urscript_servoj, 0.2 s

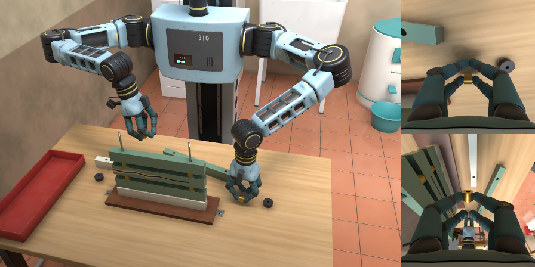R joints 96 44 -89 113 -80 76 74, 429 -65 189, 4 30 -95, -100 8 -1, 13, tips 19 -15 131, 19 15 131, -19 9 128, -19 -9 128. L joints 101 52 -122 106 -91 65 134, 454 237 30, 1 0 -100, 14 99 0, 0, tips 19 8 129, 19 -6 129, -19 -13 131, -19 14 131. Torso joints 630. Base. Camera 1229 346 839, -77 -23 -60, -26 96 -4
servoj([1.6823, 0.7669, -1.5614, 1.9797, -1.3933, 1.3227, 1.2854]) # right
rq_move(224) # right
set_thumb([0.019, -0.015, 0.131]) # right
set_index([0.019, 0.015, 0.131]) # right
set_middle([-0.019, 0.009, 0.128]) # right
set_ring([-0.019, -0.009, 0.128]) # right
servoj([1.7554, 0.9114, -2.1304, 1.8520, -1.5827, 1.1350, 2.3452]) # left
rq_move(255) # left
set_thumb([0.019, 0.008, 0.129]) # left
set_index([0.019, -0.006, 0.129]) # left
set_middle([-0.019, -0.013, 0.131]) # left
set_ring([-0.019, 0.014, 0.131]) # left
set_torso([0.630])
set_base([0.000, 0.000, 0.0000])

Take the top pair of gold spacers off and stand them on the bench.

servoj([1.4646, 1.1896, -1.5425, 2.2413, -1.3359, 1.0152, 1.0047]) # right
rq_move(255) # right
set_thumb([0.019, -0.010, 0.129]) # right
set_index([0.019, 0.008, 0.128]) # right
set_ring([-0.019, -0.008, 0.128]) # right
servoj([1.7236, 0.8993, -2.1396, 1.8268, -1.5980, 1.1140, 2.3413]) # left
set_index([0.019, -0.006, 0.128]) # left
set_middle([-0.019, -0.007, 0.128]) # left
set_ring([-0.019, 0.008, 0.128]) # left
set_base([0.000, 0.000, 0.0002])
